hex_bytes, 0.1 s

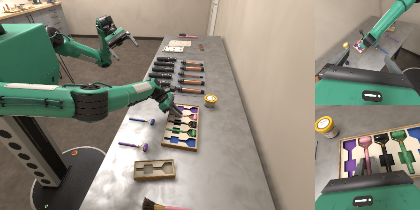R 100 603 674, 68 72 -15, -22 0 -98, 20. L -166 328 855, 59 51 -63, -81 40 -43, 110. Camera 630, -2 63 78, 100 2 0

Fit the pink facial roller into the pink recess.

8177FF7EA800800800C48800800800800800800000
